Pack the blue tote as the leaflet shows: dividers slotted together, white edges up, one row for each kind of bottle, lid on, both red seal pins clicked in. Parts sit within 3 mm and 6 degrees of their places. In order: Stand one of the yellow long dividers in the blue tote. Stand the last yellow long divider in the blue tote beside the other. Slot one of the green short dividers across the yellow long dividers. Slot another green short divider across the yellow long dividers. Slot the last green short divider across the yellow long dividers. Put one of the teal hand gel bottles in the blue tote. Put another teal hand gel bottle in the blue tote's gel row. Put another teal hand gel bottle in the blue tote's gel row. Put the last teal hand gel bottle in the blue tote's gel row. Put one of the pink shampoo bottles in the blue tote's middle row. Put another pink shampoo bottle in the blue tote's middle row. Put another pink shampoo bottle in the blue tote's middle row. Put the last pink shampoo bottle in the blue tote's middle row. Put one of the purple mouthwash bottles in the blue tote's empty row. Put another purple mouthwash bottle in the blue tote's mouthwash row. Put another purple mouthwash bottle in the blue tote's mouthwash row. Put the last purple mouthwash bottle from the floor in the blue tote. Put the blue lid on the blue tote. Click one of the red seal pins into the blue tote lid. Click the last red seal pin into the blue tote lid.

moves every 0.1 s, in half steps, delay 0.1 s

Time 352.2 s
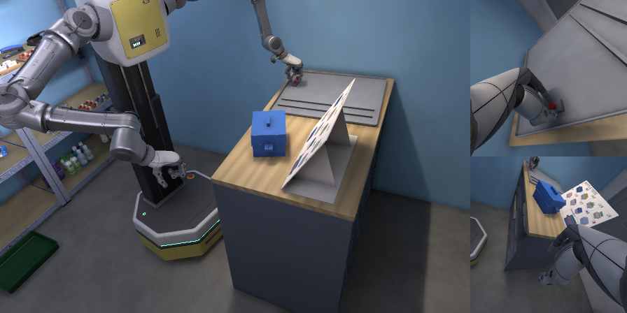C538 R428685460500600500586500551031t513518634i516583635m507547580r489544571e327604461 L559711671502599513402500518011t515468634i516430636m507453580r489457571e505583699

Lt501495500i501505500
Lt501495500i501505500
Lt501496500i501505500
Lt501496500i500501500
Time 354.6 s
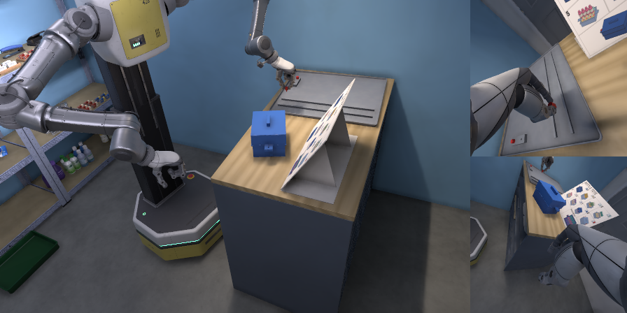C538 R428685460500600500586500551031t513518634i516583635m507547580r489544571e327604461 L540687607503599513402500522001t517461634i518437635m507452568r489454560e520577672

L466480398500502500500t502480493e525512413
L468478399500504500500t503480492e523506407
L468478399e516508408
L467478400500502500500e511508409
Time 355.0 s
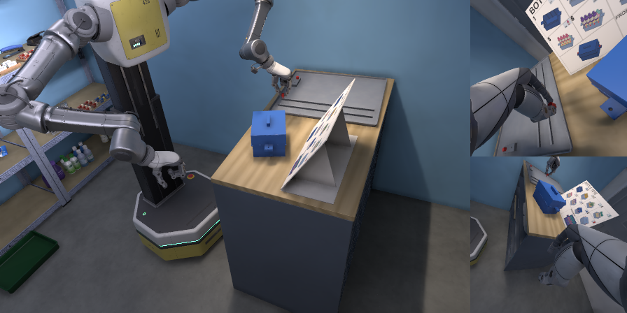C538 R428685460500600500586500551031t513518634i516583635m507547580r489544571e327604461 L533683585503599513403500524000t517461634i518437635m507452568r489454560e524579653

L467478400e506504405
L468476399501502498500e501504402
L467478400e497504401
L467478400500504500500e492504405
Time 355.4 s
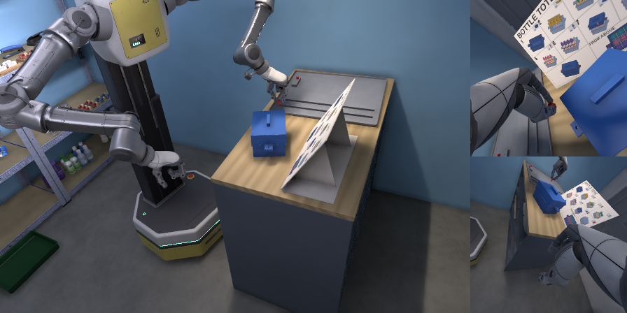C538 R428685460500600500586500551031t513518634i516583635m507547580r489544571e327603461 L526679563504599514403500525000t517461634i518437635m507452568r489454560e524579633

L467478400e487500407
L468476399e481498404
L467478400498502499500e477504411
L467480400e474506413
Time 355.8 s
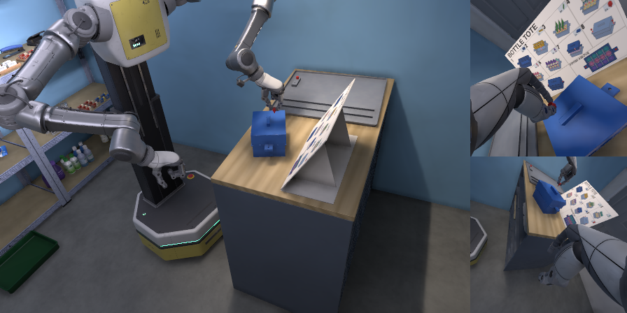C538 R428685460500600500586500551031t513518634i516583635m507547580r489544571e327604461 L519675540503599514404499527000t517461634i518437635m507452568r489454560e520580613

L471486402498504499500e467506412
L470502411e464516417
L477514427
L481540448498502499500
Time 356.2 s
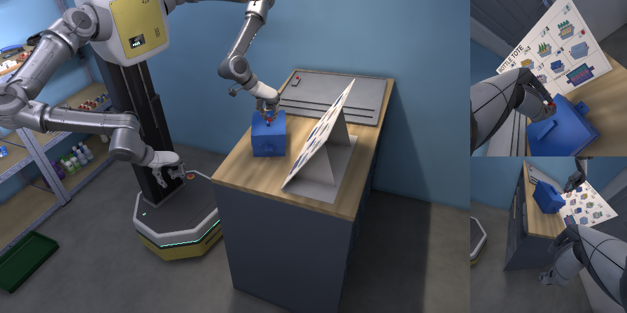C538 R428685460500600500586500551031t513518634i516583635m507547580r489544571e327603461 L513675521504599514404500528000t517461634i518437635m507452568r489454560e513582596

L490550469
L495556485498502499500
L498554496
L499542502498502499500
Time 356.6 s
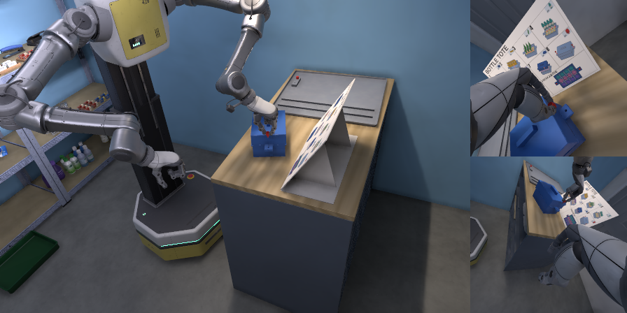C538 R428685460500600500586500551031t513518634i516583635m507547580r489544571e327603461 L511686515504599514404500529000t517461634i518437635m507452568r489454560e509592591

L500524504
hold
hold
hold
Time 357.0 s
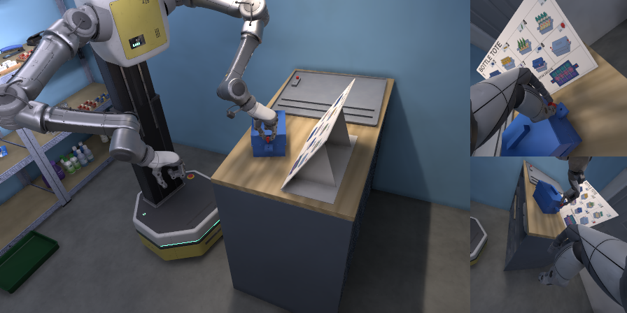C538 R428685460500600500586500551031t513518634i516583635m507547580r489544571e327603461 L511690515504599514405500530000t517461634i518437635m507452568r489454560e509594591

hold
hold
L501498505e499496495
hold
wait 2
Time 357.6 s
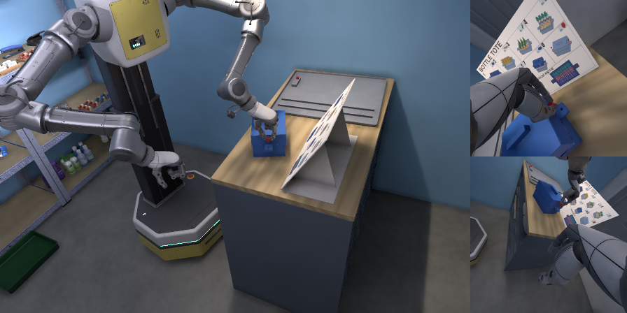C538 R428685460500600500586500551031t513518634i516583635m507547580r489544571e327604461 L512690516504599514405500530000t517461634i518437635m507452568r489454560e509594591

hold
L501512503499500502500
L499524502
L498524503
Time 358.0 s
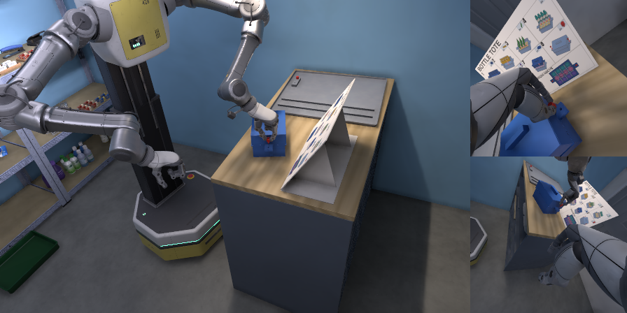C538 R428685460500600500586500551031t513518634i516583635m507547580r489544571e327604461 L512692515504599513405499530000t517461634i518437635m507452568r489454560e508596591

L498518503500502500500
L499516502
L501514503500500500500
L500508504
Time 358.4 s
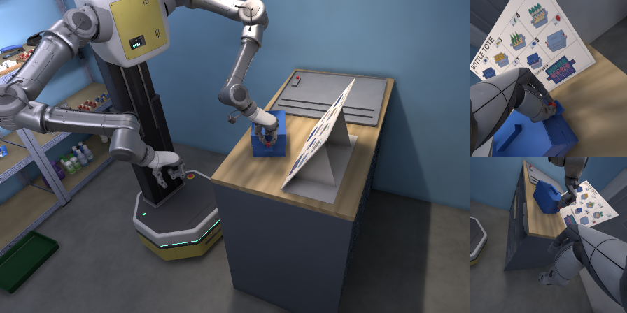C538 R428685460500600500586500551031t513518634i516583635m507547580r489544571e327604461 L512696515504599514405499530000t517461634i518437635m507452568r489454560e507599590

hold
hold
hold
L500510504499500502500t506471487i505530486r500500501
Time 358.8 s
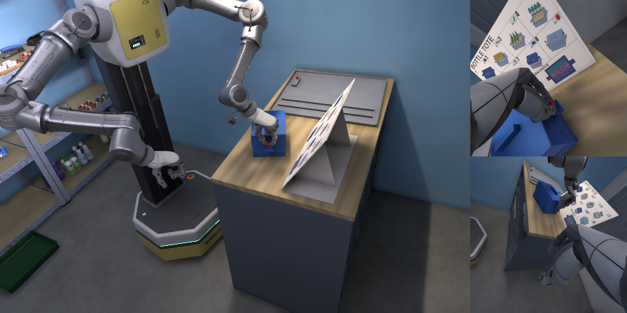C538 R428685460500600500586500551031t513518634i516583635m507547580r489544571e327604461 L511696515504599514405499530000t517461634i518437635m507452568r489454560e507599590

L500516504t507464482i506536480
L499520506499500502500t507463481i507537480
L499520506499500502500
L496522507r500500499
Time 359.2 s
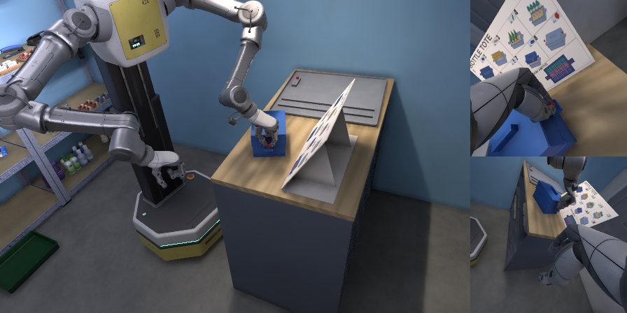C538 R428685460500600500586500551031t513518634i516583635m507547580r489544571e327604461 L511698515503599512405499530000t517460633i517437635m507452568r489454561e507600591

L496524507t505464481i508537479
Lt505464481
L496516507t505464481
L496512507501500503500t505464481e496502495
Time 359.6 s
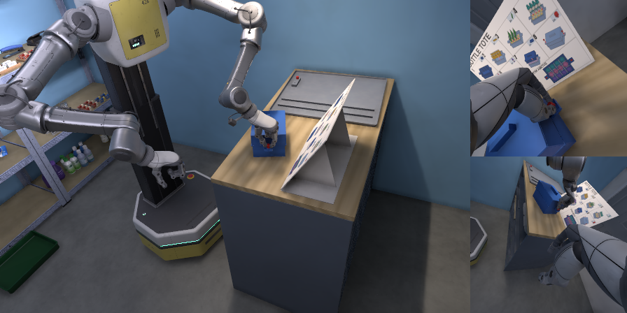C538 R428685460500600500586500551031t513518634i516583635m507547580r489544571e327604461 L511698515503599512405500530000t517460633i517437635m507452568r489454560e507601591

L499504506t505464481
L499498506t505464481
L499494506t505464481
L499494506t505464481
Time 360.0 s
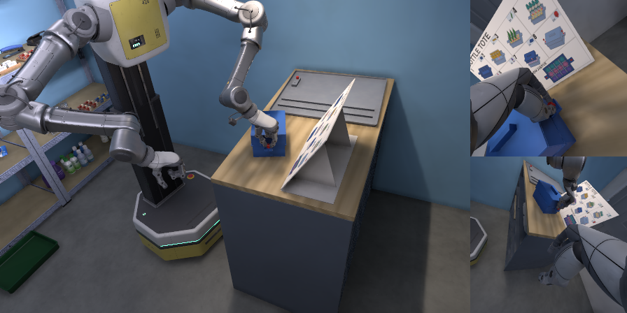C538 R428685460500600500586500551031t513518634i516583635m507547580r489544571e327604461 L511698515502599513405498530000t517460633i517437635m507452568r489454560e507600591

L500494504t505464481
Lt505464481
Lt505464481
Lt505464481
L500498504t505464481
L500500504t503472487i505529486
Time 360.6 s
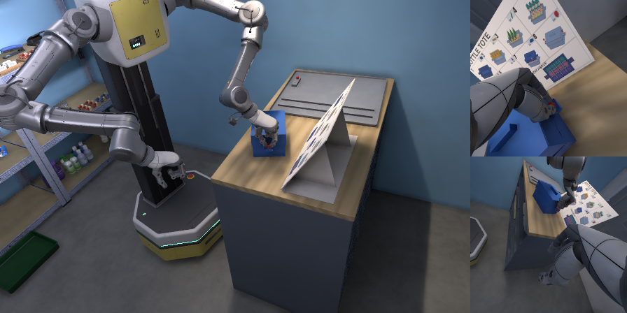C538 R428685460500600500586500551031t513518634i516583635m507547580r489544571e327603461 L511698515502599513405498530000t517460633i517437635m507452568r489454560e507600591

Lt501490497i502510497
Lt500501500i499500500
Li499500500
Lt500501500i499500500
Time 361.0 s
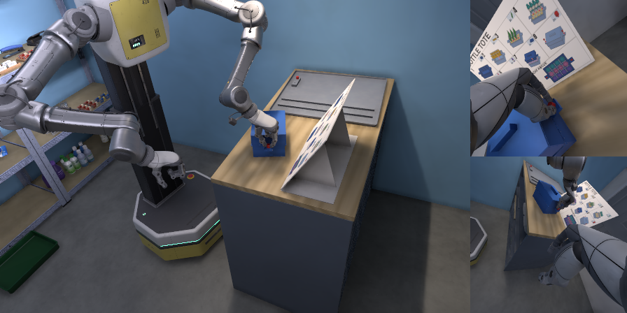C538 R428685460500600500586500551031t513518634i516583635m507547580r489544571e327603461 L511698515502599513405498530003t516462634i517435636m507452568r489454560e507600591

Li500500499
Lt500502499i500497499
Lt499504499i499496499
Li499496500
